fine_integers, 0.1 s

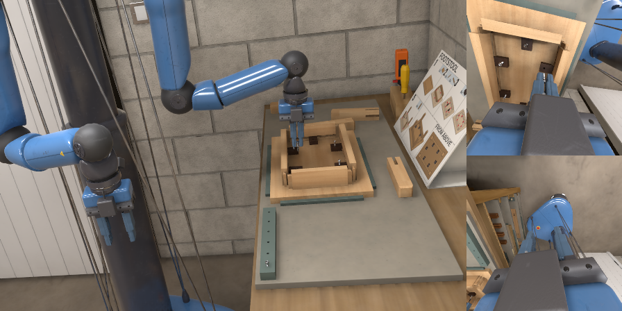R 306 -134 167, 0 0 -100, -50 -87 0, 40. L 231 447 148, -1 -4 -100, -65 -76 4, 8. Base. Camera 1193 -375 753, -76 47 -44, 58 80 -13
30558,-13414,16678,-30332,8102,-64,3994,23141,44736,14845,29081,-10801,80,781,0,0,0

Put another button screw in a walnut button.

30546,-13392,16682,-30338,8104,-68,3994,19605,49830,14820,29024,-10773,-143,0,-5,14,4
